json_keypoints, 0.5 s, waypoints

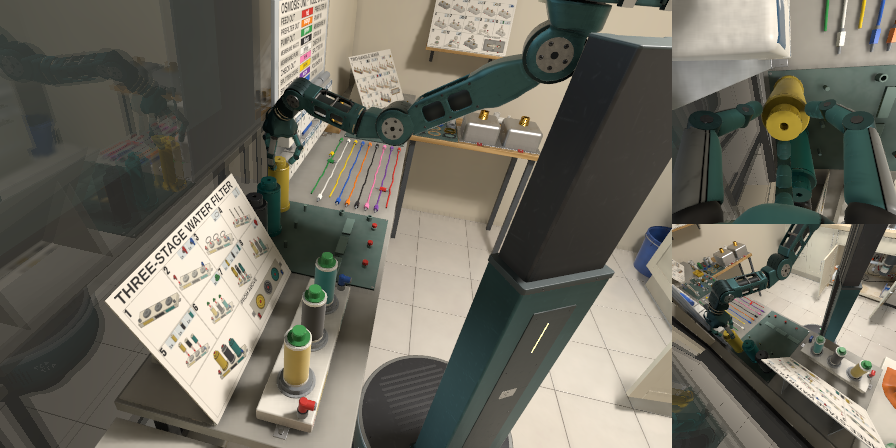R 513 446 168, 10 2 -99, -89 -44 -10, 58, tips 0 -38 153, 32 19 153, -32 19 152. Base. Camera -564 664 697, 77 -30 -56, -31 -95 9
{"arm": {"points": [501.5, 444.1, 287.1, 548.3, 463.3, 171.5, 478.6, 428.8, 164.0], "thumb": [0.0, -37.7, 152.5], "index": [32.1, 18.5, 152.7], "middle": [-32.4, 18.7, 152.4]}, "base": [0.0, 0.0, 0.000]}

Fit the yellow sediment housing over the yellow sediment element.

{"arm": {"points": [501.4, 443.9, 287.6, 533.8, 456.0, 170.4, 493.2, 435.9, 166.0], "thumb": [0.0, -25.8, 150.5], "index": [19.3, 11.3, 149.7], "middle": [-20.9, 11.6, 149.4]}, "base": [0.3, 0.0, 0.000]}
